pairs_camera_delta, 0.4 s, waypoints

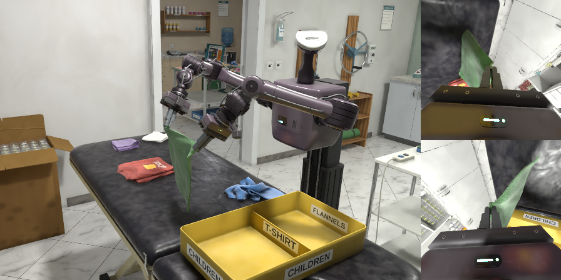R -170 -61 1506, -30 91 -30, 78 42 47, 3. L -45 26 1311, -65 70 31, -66 -32 -68, 3. Base. Camera 1576, 2 -95 -31

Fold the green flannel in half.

R: position x=-5 y=+8 z=+0 rotation rx=+1.6 ry=-2.4 rz=-0.7 grip=-3 | L: position x=-2 y=-10 z=-12 rotation rx=-3.8 ry=+1.8 rz=-0.8 grip=-3
